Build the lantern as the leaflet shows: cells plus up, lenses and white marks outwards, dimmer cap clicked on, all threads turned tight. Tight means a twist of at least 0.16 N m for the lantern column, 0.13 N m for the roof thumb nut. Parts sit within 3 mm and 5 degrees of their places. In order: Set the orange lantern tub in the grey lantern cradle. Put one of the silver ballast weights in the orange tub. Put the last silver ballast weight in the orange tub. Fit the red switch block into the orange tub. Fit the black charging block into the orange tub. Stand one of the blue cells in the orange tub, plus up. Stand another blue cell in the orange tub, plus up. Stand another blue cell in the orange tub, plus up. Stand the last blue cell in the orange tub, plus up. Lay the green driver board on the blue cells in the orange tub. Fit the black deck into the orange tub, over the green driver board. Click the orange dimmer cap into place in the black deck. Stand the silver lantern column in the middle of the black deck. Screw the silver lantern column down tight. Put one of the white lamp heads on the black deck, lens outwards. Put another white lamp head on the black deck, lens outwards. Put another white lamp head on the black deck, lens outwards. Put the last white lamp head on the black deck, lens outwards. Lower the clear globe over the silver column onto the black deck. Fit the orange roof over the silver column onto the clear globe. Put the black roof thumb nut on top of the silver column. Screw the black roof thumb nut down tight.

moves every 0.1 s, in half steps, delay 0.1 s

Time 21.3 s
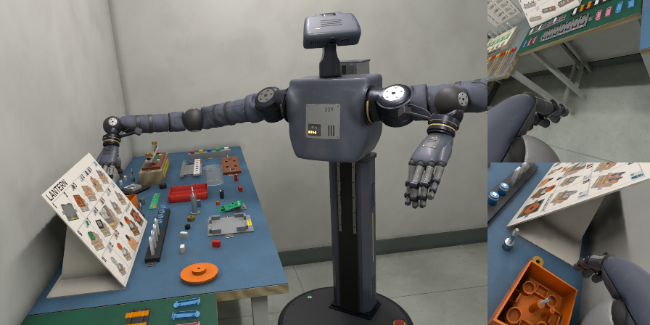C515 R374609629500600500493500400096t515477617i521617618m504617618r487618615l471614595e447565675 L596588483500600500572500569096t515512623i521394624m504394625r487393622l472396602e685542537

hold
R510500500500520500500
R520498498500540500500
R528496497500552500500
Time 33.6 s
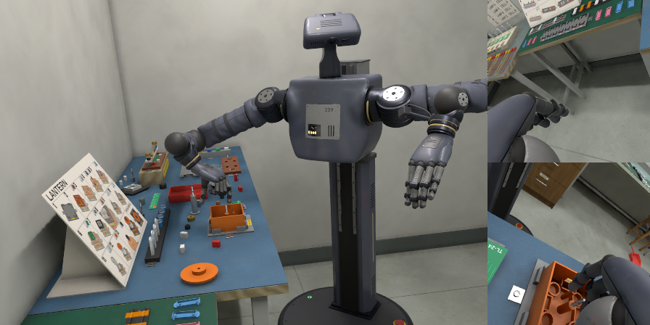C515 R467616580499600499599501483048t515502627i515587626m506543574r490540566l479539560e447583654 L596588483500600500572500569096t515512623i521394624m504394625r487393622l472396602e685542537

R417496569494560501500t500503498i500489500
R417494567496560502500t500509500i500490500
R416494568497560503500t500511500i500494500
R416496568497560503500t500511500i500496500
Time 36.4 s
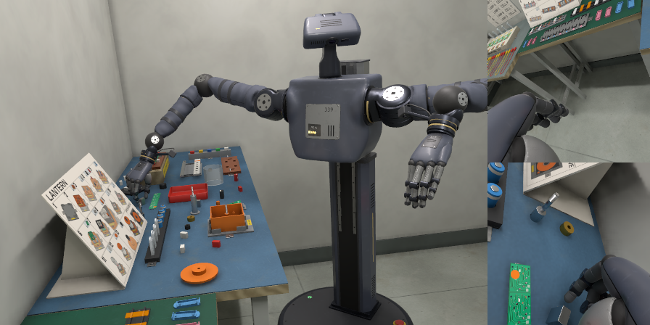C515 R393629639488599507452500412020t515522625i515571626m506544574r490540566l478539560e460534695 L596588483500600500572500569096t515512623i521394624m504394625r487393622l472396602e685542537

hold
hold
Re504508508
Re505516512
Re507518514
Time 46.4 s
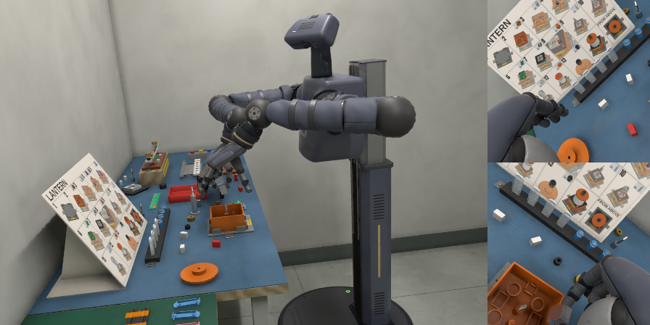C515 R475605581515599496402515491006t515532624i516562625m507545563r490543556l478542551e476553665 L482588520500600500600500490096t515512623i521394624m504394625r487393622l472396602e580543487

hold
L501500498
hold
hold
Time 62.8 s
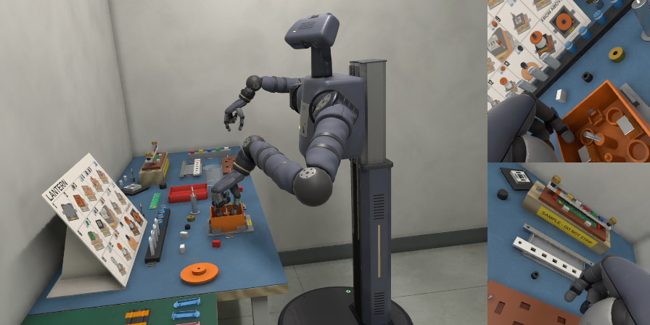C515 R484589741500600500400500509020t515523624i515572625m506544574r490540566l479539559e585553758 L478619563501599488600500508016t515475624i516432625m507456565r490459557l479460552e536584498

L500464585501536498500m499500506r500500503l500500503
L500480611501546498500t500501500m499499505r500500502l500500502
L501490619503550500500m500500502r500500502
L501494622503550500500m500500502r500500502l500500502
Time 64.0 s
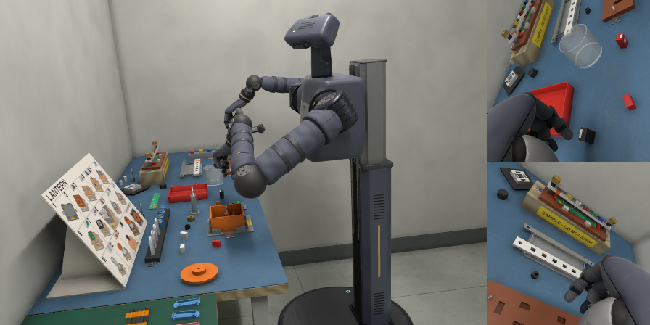C515 R484589741500600500400500509020t515523624i515572625m506544574r490540566l479539559e585553758 L479612639494600495553499415020t515478624i515428625m506457574r490459566l479461559e496590544

L499506621503550497500
L499506621501550498500
L499508621501550498500e477474598
L498508620504550498500e474446592
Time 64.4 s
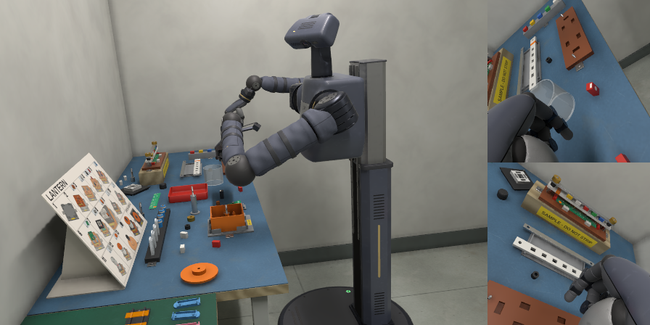C515 R484589741500600500400500509020t515523624i515572625m506544574r490540566l479539559e585553758 L480613665495600497518498402020t515478624i515428625m506457574r490459566l479461559e491586566

L499508615504548498500e475426593
L498508597503540497500e486430584
L496508574503530497500e496446571
L496506540503516500500
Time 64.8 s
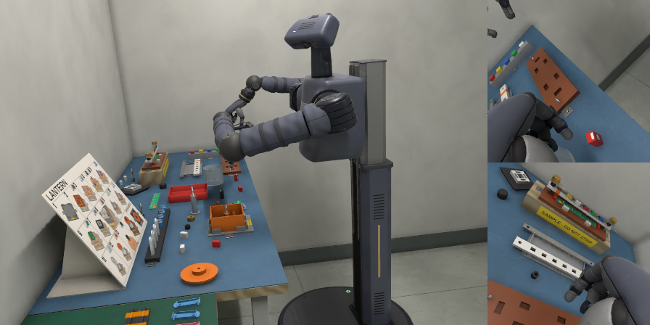C515 R484589741500600500400500509020t515523624i515572625m506544574r490540566l479539559e585553758 L480615685497600499489499401020t515478624i515428625m506457574r490459566l479461559e487574581

hold
hold
hold
hold
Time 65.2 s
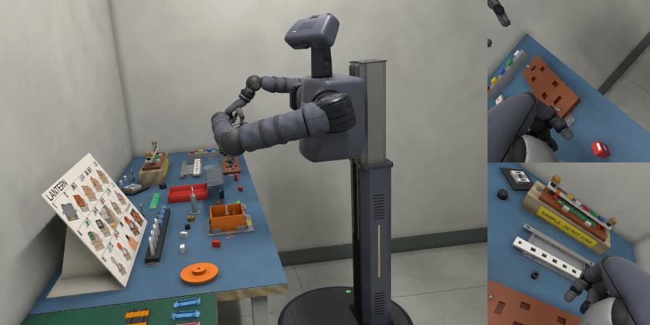C515 R484589740500600500400500509020t515523624i515572625m506544574r490540566l479539559e585554758 L480615688496600500485500401020t515478624i515428625m506457574r490459566l479461559e488571587

hold
L508524506500504500500t500498500i500502500
L514546511500508500500t501494499i501506499m500500499r500500499l500500499
L512552510500508500500t500499500i500502500m500499500r500501500l500500501
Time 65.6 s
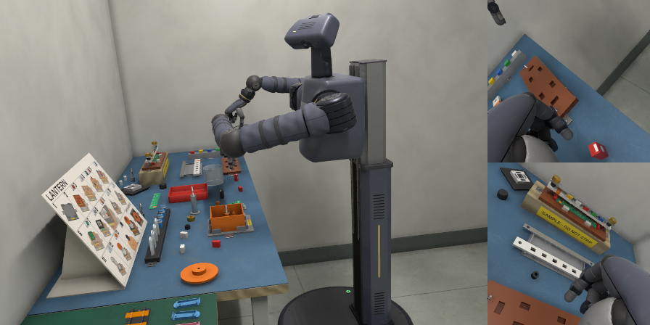C515 R484589741500600500400500509020t515523624i515572625m506544574r490540566l479539559e585554758 L481619689496600500483500402018t515477624i515429625m506457574r490459566l479461559e488573587

L505544507t501494499i501506499m500500499r500500499l500500499
L503536503t500499500i500501500m500500501r500500501l500500501
L501524498t500494499i500506499m500500499r500500499l500500499
L500512500t499504501i499497501m500500501r500500501l500500501
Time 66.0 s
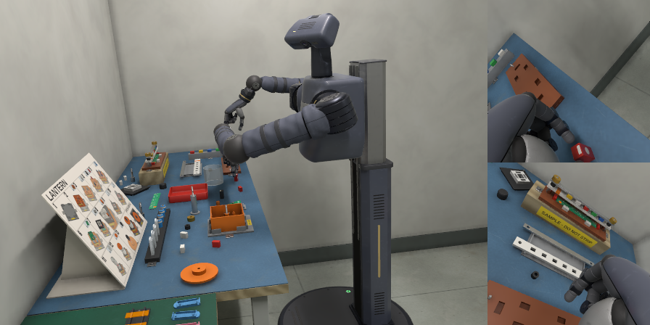C515 R484589741500600500400500509020t515523624i515572625m506544574r490540566l479539559e585554758 L482628691496600500480500402011t516472623i516434625m506457574r490460565l478461559e490579589

L500504500
hold
hold
Lt500495500i500505500
L498502499t500494500
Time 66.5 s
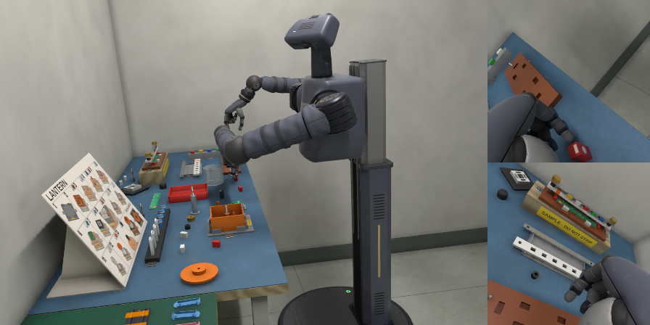C515 R484589741500600500400500509020t515523624i515572625m506544574r490540566l479539559e585554758 L482629691496600501480500402016t515475624i515431626m506457574r490460566l478461560e490579589

Li500506500
Lt500495500i500506500
Lt500496500i501506500
Lt500496500i501506500
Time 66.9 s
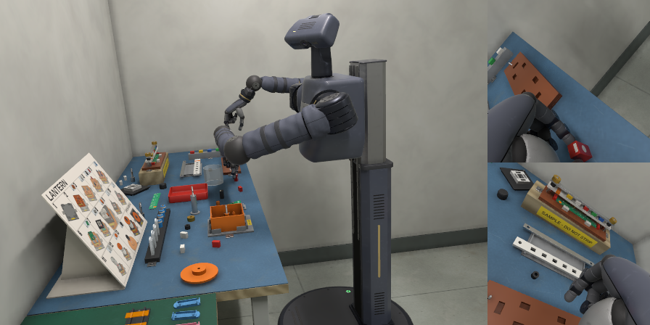C515 R484589741500600500400500509020t515523624i515572625m506544574r490540566l479539559e585554758 L482629691496600501480500402006t515469624i515439626m506457574r490460566l478461560e491579589

Lt500498499i500504499
L501496498t501493498i501508497m500500498r500500499l501500498
L501482498t501487496i502513495m500500497r500500497
L500462500t501485495i502514495m500500497l501500497e491474498
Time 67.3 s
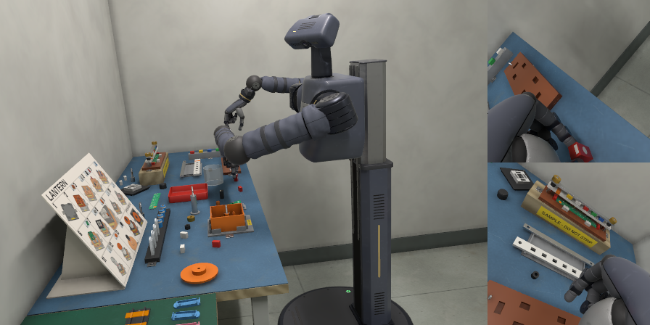C515 R484589741500600500400500509020t515523624i515572625m506544574r490540566l479539559e585554758 L482628690496600501480500402004t515468624i516441625m506457573r490460565l479461559e490578589

L500442500500496500500t501484495m500500497r500500497
L498432496500490500500t502485495m500500497r500500497l501500497
L495444483498474499500m500500497r500500497
L490462468496458499500m500500497r500500497l500500498
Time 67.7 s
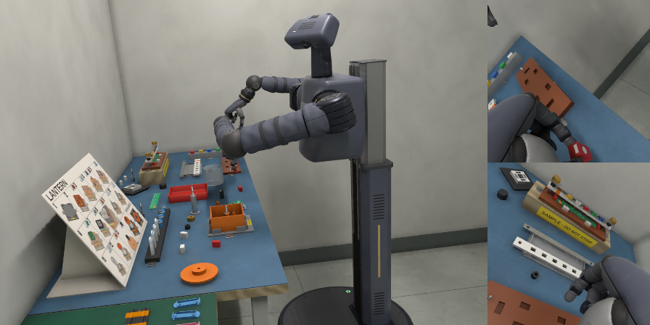C515 R484589741500600500400500509020t515523624i515572625m506544574r490540566l479539559e585553758 L482616690496600500486500401003t515467624i516441626m506456569r490460561l479461556e487571586

L486474457496446499500t502486496m500500497r500500497l500500498
L484478450497442497500
L483480448497440497500m500500497r500499498l500499498
L483482445497438497500
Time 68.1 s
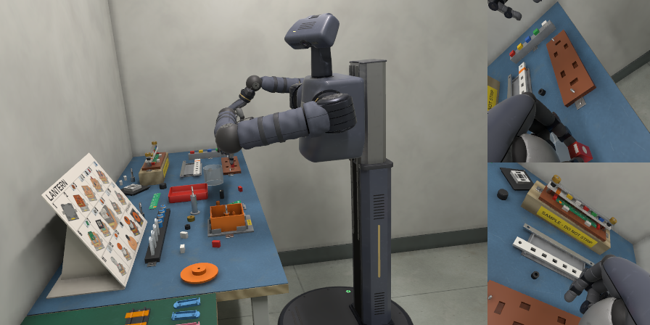C515 R484589741500600500400500509020t515523624i515572625m506544574r490540566l479539559e585553758 L478610680498600496526497403003t515467624i516441626m507456566r490460558l479461553e485566577

L482486444495438496500e494476469
L480486445497440495500m500499498r500499499l500499499
L480488445498440496500
L482488444498438496500
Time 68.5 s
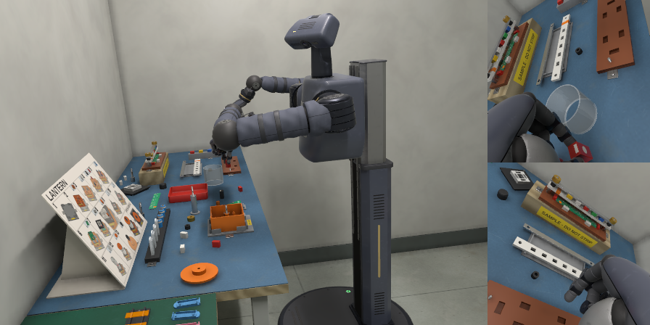C515 R484589741500600500400500509020t515523624i515572625m506544574r490540566l479539559e585554758 L474607668503600495566494425004t515467624i516441626m507456564r490459557l478459552e484562570

L483488445497438495500r499499499l500499499
L483490445497440495500
L482490444498440496500
L483490442498440496500e500492484
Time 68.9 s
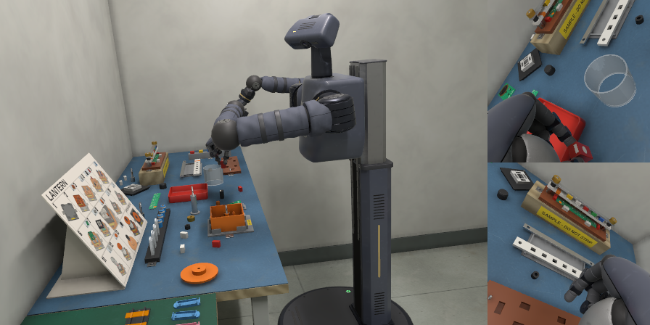C515 R484589741500600500400500509020t515523624i515572625m506544574r490540566l479539559e585554758 L471605656508600496592491462004t515467624i516441626m507455563r490458556l478458551e484561566

L483492442499440494500e500492487
L483492442499440494500e500490484
L483492442499438494500e498470483
L482492444501438496500e497442482
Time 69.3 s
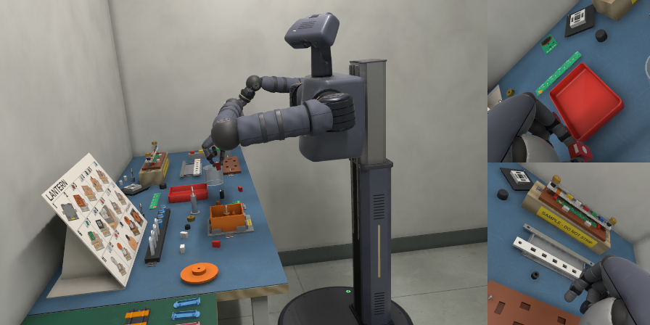C515 R484589741500600500400500509020t515523624i515572625m506544574r490540566l479539559e585553758 L467603643512599502599487507004t515467624i516441626m507455563r490458556l478458551e484558563

L482492444501440496500e501430480
L481490441501440496500e504436480
L483492442503440497500e505444484
L483494442503440497500e507456482
